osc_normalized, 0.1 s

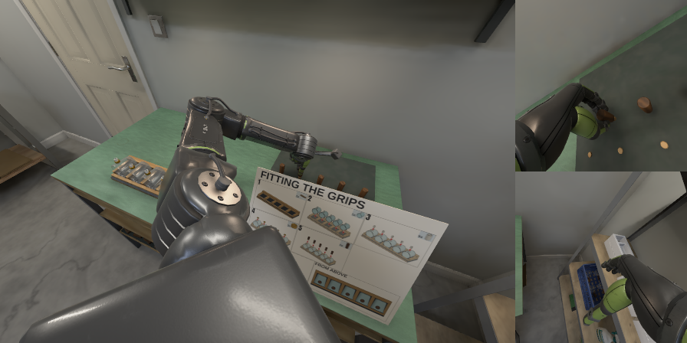R 507 -189 505, 0 0 -100, 100 0 0, 96, tips 15 -12 123, 21 106 124, 4 106 125, -13 107 122, -28 104 102. L 437 499 62, 1 0 -100, -58 -81 0, 13, tips 15 -30 124, 24 -59 126, 6 -56 125, -10 -41 58, -21 -40 52. Base. Head 66 46. Camera 56 75 615, 28 63 -72, 91 -41 0

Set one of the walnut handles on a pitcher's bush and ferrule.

[0.000, 0.000, 0.000, 0.000, 0.000, 0.000, -1.00, 0.000, 0.000, 0.000, 0.000, 0.000, 0.000, 0.000, 0.000, 0.000, 0.000, 0.000, 0.000, 0.000, 0.000, 0.000, -0.004, 0.000, 0.098, 0.000, 0.000, 0.000, 1.00, 0.000, 0.000, 0.000, 0.000, 0.000, 0.000, 0.000, 0.000, 0.000, 0.000, 0.000, 0.000, 0.000, 0.000, 0.000, 0.000, 0.000, 0.000, 0.000, 0.000]
